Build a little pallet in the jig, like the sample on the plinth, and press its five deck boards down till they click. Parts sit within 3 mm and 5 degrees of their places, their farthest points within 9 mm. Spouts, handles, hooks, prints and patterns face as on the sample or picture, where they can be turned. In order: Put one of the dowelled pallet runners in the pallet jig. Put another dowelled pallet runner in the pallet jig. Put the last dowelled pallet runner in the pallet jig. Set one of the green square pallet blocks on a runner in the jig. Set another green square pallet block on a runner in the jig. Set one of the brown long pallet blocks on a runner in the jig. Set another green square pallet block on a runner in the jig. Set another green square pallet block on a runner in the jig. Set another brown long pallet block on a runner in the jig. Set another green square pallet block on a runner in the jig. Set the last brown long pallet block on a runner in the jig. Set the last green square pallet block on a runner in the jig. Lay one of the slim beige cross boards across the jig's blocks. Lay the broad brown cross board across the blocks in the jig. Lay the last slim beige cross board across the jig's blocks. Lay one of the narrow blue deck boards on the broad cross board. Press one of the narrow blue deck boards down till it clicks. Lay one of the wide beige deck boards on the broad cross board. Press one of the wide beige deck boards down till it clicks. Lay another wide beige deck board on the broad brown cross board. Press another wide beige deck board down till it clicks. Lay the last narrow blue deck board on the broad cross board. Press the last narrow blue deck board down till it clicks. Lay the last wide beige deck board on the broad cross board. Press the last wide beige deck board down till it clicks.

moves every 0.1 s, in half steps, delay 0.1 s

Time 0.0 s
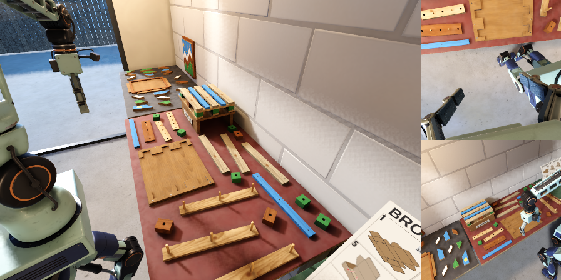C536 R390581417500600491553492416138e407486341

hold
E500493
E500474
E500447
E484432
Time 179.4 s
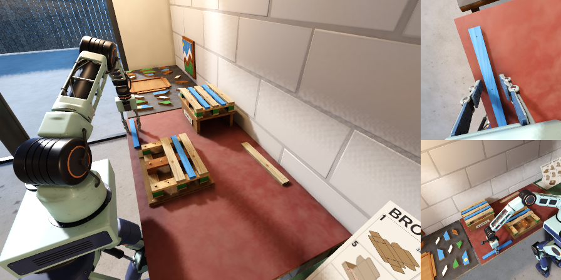C536 R397650489500600500592499540048e419537416

R500498500499500502460
R500500500499500502460
R500500500500500500460
R500500500500500500464
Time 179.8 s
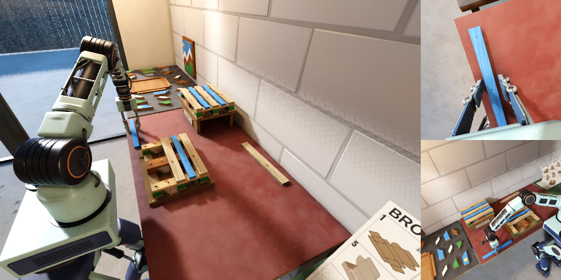C536 R397650489500600500592500540036e419537416

R500500500
hold
R500496500
R501474498
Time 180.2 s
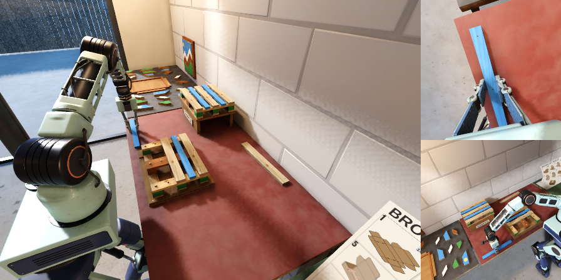C536 R397650489500600500592500540025e419537416

R504450495
R516428479
R532422457
R547432437
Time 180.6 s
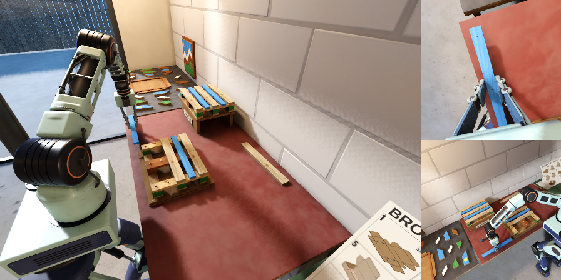C536 R398641487500600500592500540025e421530412

R554454425498500499500
R560472417
R563482414
R566490413
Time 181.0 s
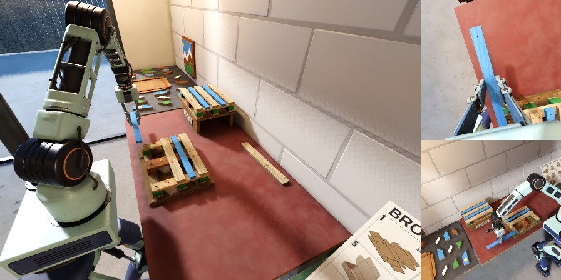C536 R409630471500600501592500540025e428513399

R565496415
R563500414
R563500414
R564500412
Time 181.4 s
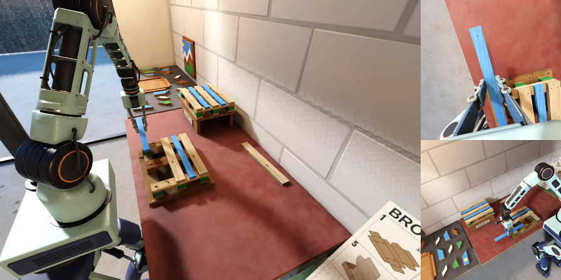C536 R423629453500600501592500540025e434502386

R563500414
R564500412
R566502413498502499500
R565504415
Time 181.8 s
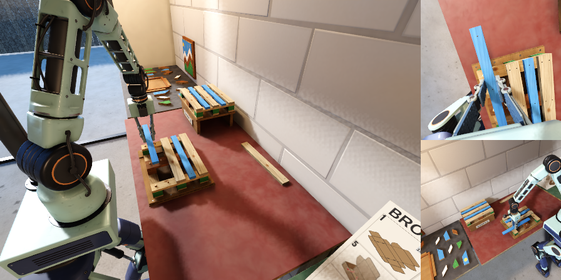C536 R437629434500600500592500540025e438495372

R562508418
R545514437
R528520460
R513516484
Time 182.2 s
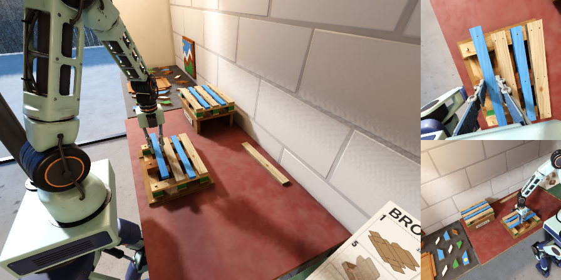C536 R450631417500600500592500539025e440492363

hold
hold
hold
R499508502
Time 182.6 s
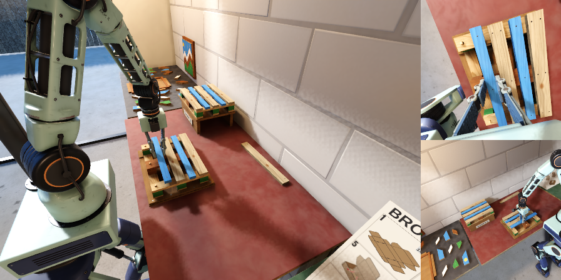C536 R451633414500600500592500539025e441492363

R499516502
R499516502500498500500
R498512499
R498512499501500498500
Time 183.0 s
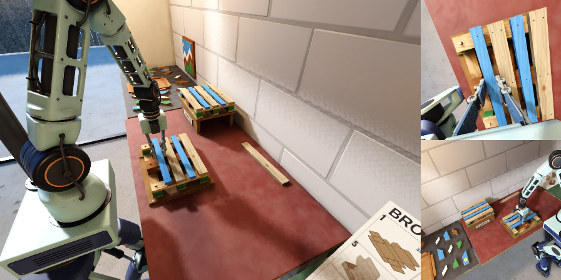C536 R451635415500600500592500540025e442493365

R499512502
R500508500
hold
hold
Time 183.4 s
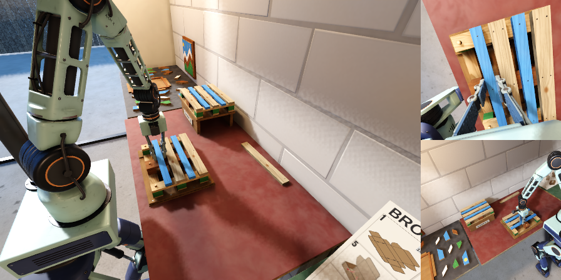C536 R451637415501600500592499540025e442494367

R500502500500500500510
R500500500500500500504
hold
R502496501
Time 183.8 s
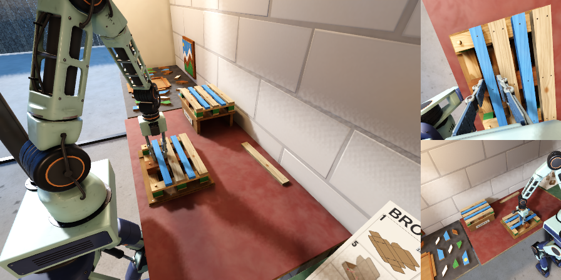C536 R451637415501600500592499540031e442494367

R502486501
R500476500
R500478500
R500488500
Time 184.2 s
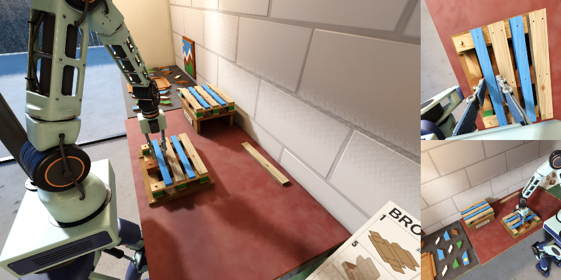C536 R451634415501600500592499540029e441493365

R500496500
hold
hold
R500500500500500500471
hold
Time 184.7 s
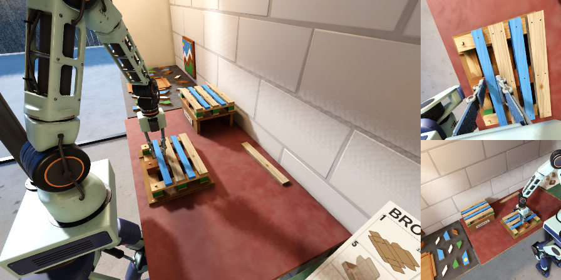C536 R451633415501600500592499540029e440492364

hold
hold
hold
hold
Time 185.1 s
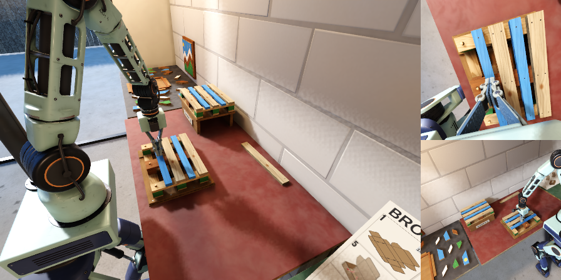C536 R451633415501600500592499540000e440492364

R500506500
R500516500
R500522500
R500522500
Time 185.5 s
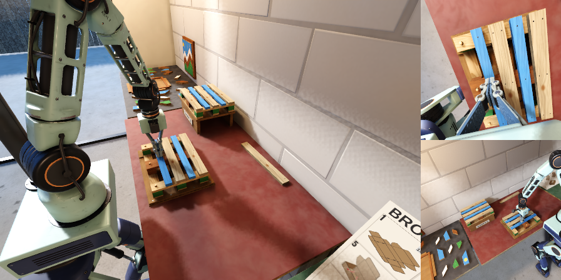C536 R451635415501600500592499540000e441493365

R500522500
R500528500
R500530500
hold
hold
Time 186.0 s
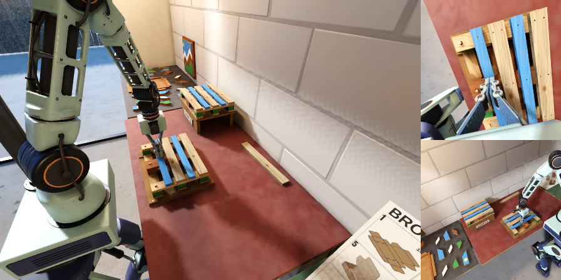C536 R451636415501600500592499540000e442493366

R500516500
R500500500
R502476501
R510454502
R548460505
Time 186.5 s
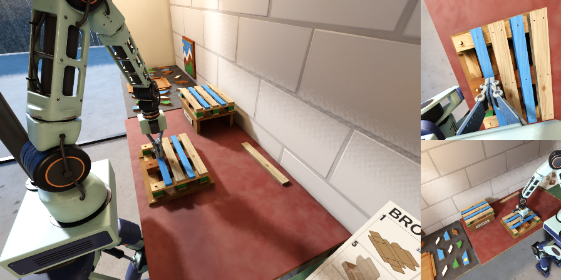C536 R451634415501600500592499540000e441493364

R587480510499498502540
R609494515499498502540
R612496514500498500540
R610498513501498498540
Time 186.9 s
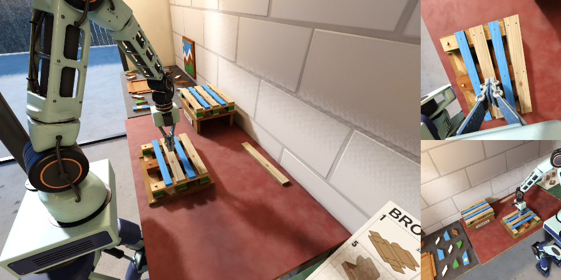C536 R467628417500600500591500541000e446493362

R610500513501498498540
R610500513500500500540
R608500512500500500540
R610500513501498498529
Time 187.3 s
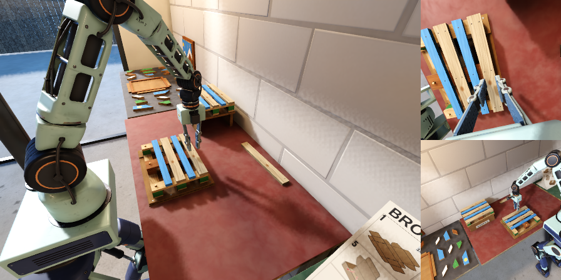C536 R491628419500600499591501542033e458499364

R610500513
R608502512501498498500
R610502513
R610502513503498499500
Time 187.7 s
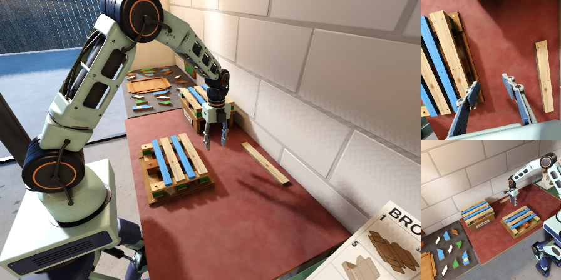C536 R515628422500600499590501543062e470507366

R608502512
R610504513501498498500
R609510515
R607520514501498498500
